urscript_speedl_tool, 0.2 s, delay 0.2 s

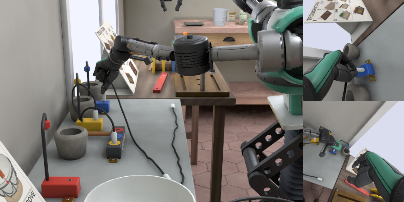R 70 125 1509, 0 100 0, -99 0 10, 15, tips 15 26 125, 15 69 126, 7 43 74, -10 40 66, -21 39 60. L -178 411 1424, -40 91 -11, 28 1 -96, 0, tips 14 -40 124, 16 -56 125, 7 -44 68, -9 -40 60, -21 -40 55. Base. Camera 1343, 0 30 95, 100 1 0

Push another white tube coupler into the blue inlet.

speedl(in_tool([0.000, 0.000, 0.000, 0.00, 0.00, 0.00]), a=5) # right
rq_move(215) # right
set_thumb([0.000, 0.000, 0.000]) # right
set_index([0.000, 0.000, 0.000]) # right
set_middle([0.000, 0.000, 0.000]) # right
set_ring([0.000, 0.000, 0.000]) # right
set_little([0.000, 0.000, 0.000]) # right
speedl(in_tool([0.000, -0.002, 0.003, 0.00, 0.00, 0.00]), a=5) # left
rq_move(255) # left
set_thumb([0.002, -0.020, -0.010]) # left
set_index([0.003, 0.019, -0.010]) # left
set_middle([0.000, -0.001, -0.009]) # left
set_ring([0.000, -0.004, -0.005]) # left
set_little([-0.002, -0.005, -0.007]) # left
set_base([0.000, 0.000, 0.00])
